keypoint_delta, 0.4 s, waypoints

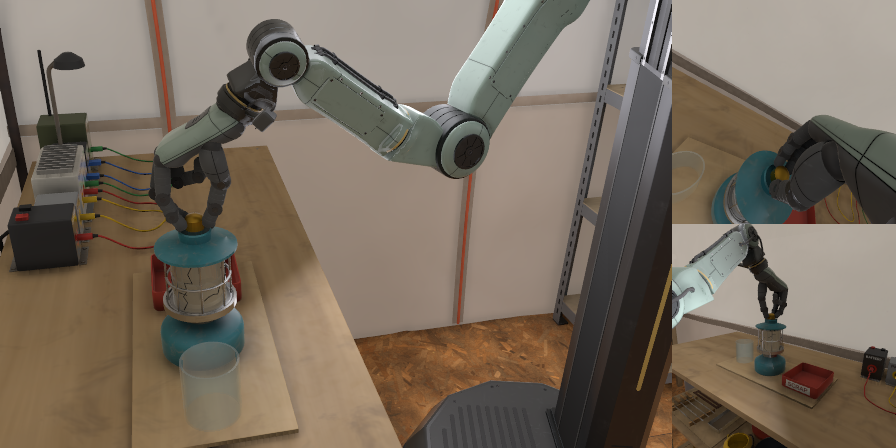R -193 458 896, 1 100 0, -100 1 -2, 19, tips 21 36 149, 31 74 150, 8 74 149, -13 48 73. Base. Camera 698, 1 46 89, 100 -2 0

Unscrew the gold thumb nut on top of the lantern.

R500497502479500511519500483t498510497i499496499m500496498r500502495 B500500500
